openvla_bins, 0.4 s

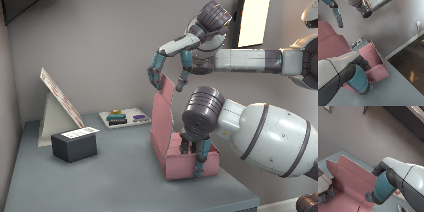R 31 -66 1083, -15 97 19, -97 -10 -24, 45, tips 21 25 153, 29 90 155, 6 91 155. L 102 175 985, 2 94 35, 22 34 -91, 20, tips 22 -41 152, 30 -81 154, 6 -83 154. Base. Camera 1283, -5 -97 -22

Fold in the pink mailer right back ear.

128 128 128 128 128 128 95 128 128 128 128 128 128 128 128 128 127 127 132 107 131 123 23 127 138 131 128 120 130 128 123 130 128 128 128
